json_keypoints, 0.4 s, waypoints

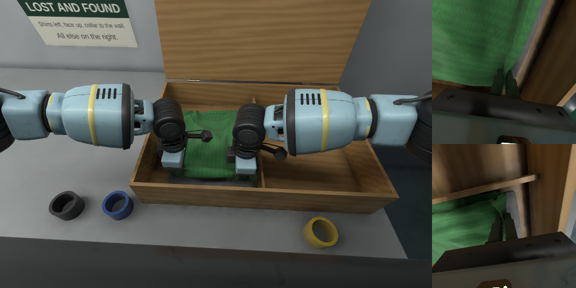R 446 -55 69, 0 0 -100, -100 -1 0, 7. L 455 126 68, 0 0 -100, -100 0 0, 8. Base. Head 3 52. Camera 143 4 587, 62 3 -78, 5 -100 0
{"right": {"points": [445.6, -55.3, 188.6, 459.2, -54.6, 68.6, 431.9, -55.0, 68.6]}, "left": {"points": [455.4, 125.9, 188.2, 441.5, 126.3, 68.2, 469.5, 126.4, 68.2]}, "base": [0.0, 0.0, 0.000], "head": [0.050, 0.899]}

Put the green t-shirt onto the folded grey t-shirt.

{"right": {"points": [439.8, -54.9, 185.1, 463.9, -54.1, 65.3, 417.6, -54.7, 64.9]}, "left": {"points": [450.6, 126.6, 184.5, 427.5, 127.0, 64.5, 473.6, 127.1, 64.5]}}
